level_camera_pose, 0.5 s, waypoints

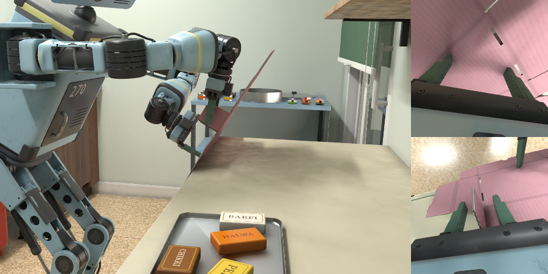R 18 225 1311, -18 98 5, 19 -2 98, 50. L 17 337 1486, 86 48 -16, 49 -70 52, 100. Base. Camera 1168, 0 21 98, 100 -2 0
R505556578482598505519498598050 L504584622586548484549430552100 B500500500

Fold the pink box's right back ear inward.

R505556578482598505519498598002 L505585622586548484548430552100
